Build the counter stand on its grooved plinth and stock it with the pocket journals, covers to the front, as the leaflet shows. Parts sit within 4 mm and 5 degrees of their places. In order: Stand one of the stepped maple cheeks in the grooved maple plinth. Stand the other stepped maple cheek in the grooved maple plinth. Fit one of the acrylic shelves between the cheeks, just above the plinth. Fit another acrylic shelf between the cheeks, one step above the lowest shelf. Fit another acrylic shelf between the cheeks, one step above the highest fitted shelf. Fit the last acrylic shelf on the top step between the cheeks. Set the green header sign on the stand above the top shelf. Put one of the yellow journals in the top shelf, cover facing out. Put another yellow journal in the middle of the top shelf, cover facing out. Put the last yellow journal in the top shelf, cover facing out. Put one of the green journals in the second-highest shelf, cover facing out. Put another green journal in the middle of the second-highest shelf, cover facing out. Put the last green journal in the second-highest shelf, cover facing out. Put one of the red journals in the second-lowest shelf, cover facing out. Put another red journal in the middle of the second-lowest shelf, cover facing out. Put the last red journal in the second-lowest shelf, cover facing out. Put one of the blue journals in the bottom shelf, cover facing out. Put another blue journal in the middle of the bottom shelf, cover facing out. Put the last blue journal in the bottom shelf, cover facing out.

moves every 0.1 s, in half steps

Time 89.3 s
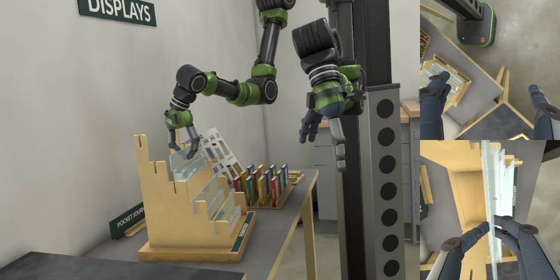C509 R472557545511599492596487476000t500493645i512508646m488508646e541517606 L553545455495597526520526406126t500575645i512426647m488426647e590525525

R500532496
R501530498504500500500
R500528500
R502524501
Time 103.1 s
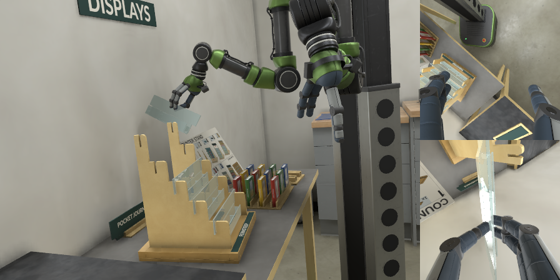C509 R461522619435567465470435430000t500492644i512508645m488507646e571510633 L553530456495597525520526405126t500575645i512426647m488426647e590510525

R525434422526416503500
R536436415526412505500
R548442405523410508500
R558450396520410510500
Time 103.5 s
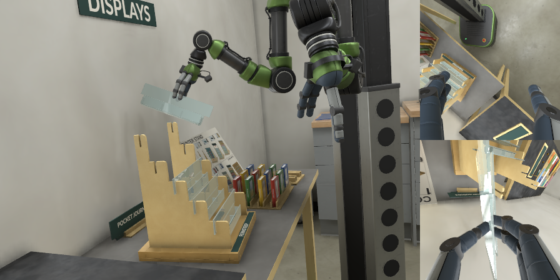C509 R466513605454572448509445417000t500492644i512508645m488507646e565510632 L553530456495597525520526405126t500575645i512426647m488426647e590510525

R562462384515408510500
R560474377514408507500
R545490372516408502500
R524502370520410497500
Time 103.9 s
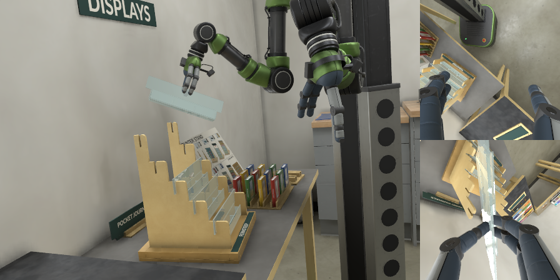C509 R475509585481576438550454427000t500492644i512508645m488507646e562510631 L553530456495597525520526405126t500575645i512426647m488426647e590510525

R497516371526412493500
R474524373533414491500
R453532378540416491500
R441536382545420493500
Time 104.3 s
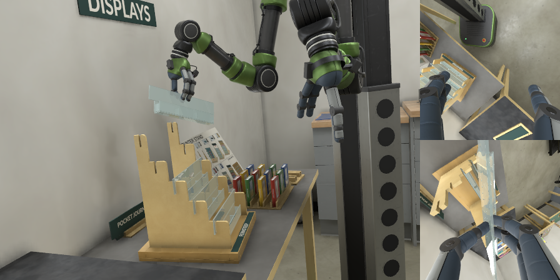C509 R472514565512587452578462450000t500492644i512508645m488507646e545506621 L553530455495597525520526405126t500575645i512426647m488426647e590510525

R433542388548424497500
R431548398549430501500
R441548418542442503500
R455546443533456504500
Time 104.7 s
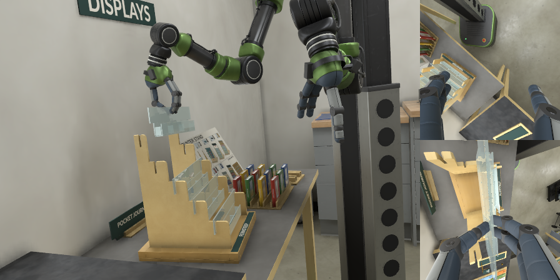C509 R462522550525595483592471474000t500492644i512508645m488507646e529497605 L553530455495597526520526406126t500575645i512426647m488426647e590510525

R474532471519474505500
hold
R496504500503496503500t500518491m500484492
hold
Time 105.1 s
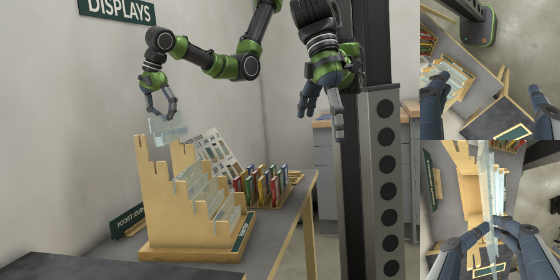C509 R459526548525596491594474480000t500492644i512508645m488507646e527494600 L553530455495597526520526405126t500575645i512426647m488426647e591510526

R501498503
hold
hold
hold
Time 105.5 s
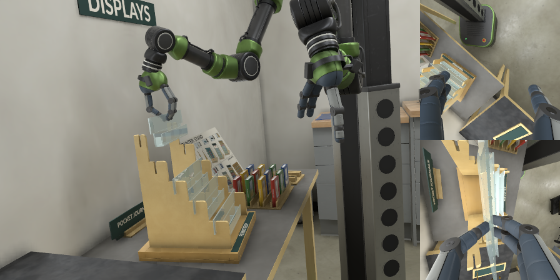C509 R459526547525596491594474480000t500492644i512508645m488507646e527494600 L553530455495597526520526406126t500575645i512426647m488426647e591510525

hold
R502498505
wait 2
L501498503
hold
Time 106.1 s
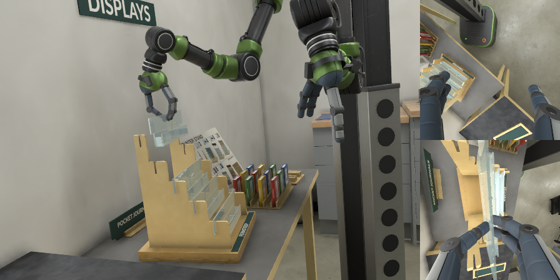C509 R459526548525596491594474480000t500492644i512508645m488507646e527494600 L553530455495597526520526406126t500575645i512426647m488426647e591510525

hold
R501510503499502502500
R503522503499504504500
R503534503499506504500
R501536503496506505500
